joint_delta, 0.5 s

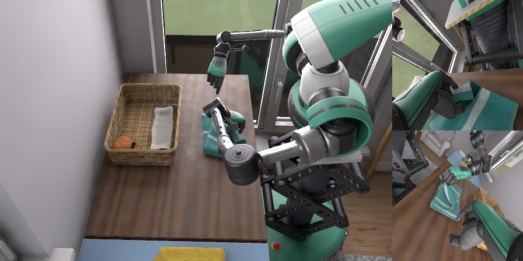R joints -16 67 20 115 109 -73 -72, 376 -302 90, 10 13 -99, 14 98 14, 21, tips 15 21 125, 15 72 125, 6 43 75, -10 40 66, -21 39 60. L joints 85 20 -98 99 112 -66 -74, 311 -70 36, 0 1 -100, 81 58 0, 15, tips 15 -25 124, 16 -67 125, 7 -43 73, -10 -40 66, -22 -39 59. Torso joints 227. Base. Camera 447 965 1141, 2 -69 -72, -100 -2 0

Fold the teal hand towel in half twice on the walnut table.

R500500500500500500500501t500500500i500500500m500500500r500500500l500500500 L497492498512490510519485t500491499i500510498m500500495r500500495l501500495 B500500500
